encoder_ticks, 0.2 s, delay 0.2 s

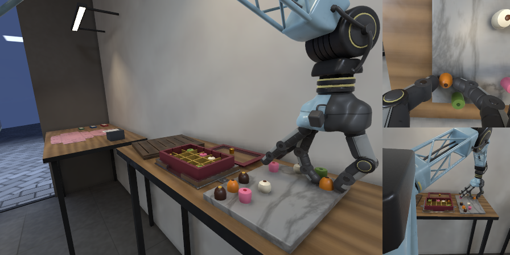R joints 55 63 22 62 -22 59 -116, 680 -604 39, 0 1 -100, 11 99 1, 23, tips 0 -25 176, 30 124 157, 0 21 179, -30 125 157. Torso joints 570. Camera 221 -690 232, 66 73 -18, 73 -68 -6
2672,2766,2295,2752,1792,2722,727,23,0,-25,176,30,124,157,0,21,179,-30,125,157,570

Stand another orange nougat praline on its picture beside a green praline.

2672,2766,2295,2753,1792,2722,728,6,0,-21,174,30,117,163,0,14,176,-30,119,162,570
